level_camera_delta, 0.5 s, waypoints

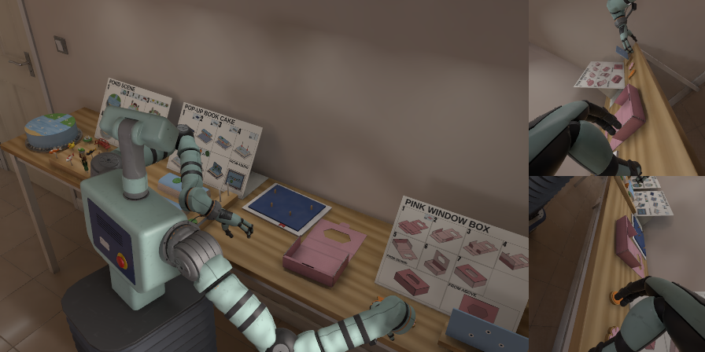R 325 1106 899, 32 94 11, -32 0 95, 70, tips 13 -2 104, 18 81 105, 4 81 105. L -87 1054 1224, 29 94 19, -94 24 22, 49, tips 13 -9 104, 18 -70 105, 4 -70 105. Base. Camera 2043, 0 56 83, 100 1 0

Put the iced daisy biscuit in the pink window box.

R504504500500500501499t500500500i500500500m500500500 L505502499500500501500t500500500i500500500m500499500 B538452556
